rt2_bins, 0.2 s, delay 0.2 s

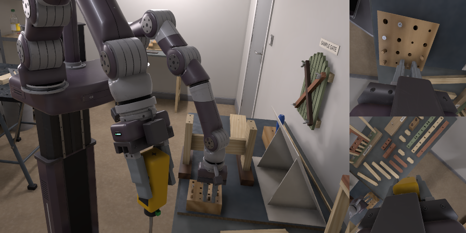R 587 -320 1248, 39 -6 -92, -15 -99 0, 46. L 499 98 910, 0 0 -100, 89 46 0, 19. Base. Camera 848 -664 1572, -51 76 -41, 81 58 6

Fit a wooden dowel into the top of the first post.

0 128 128 128 128 128 128 157 128 128 128 128 128 128 255 128 128 128
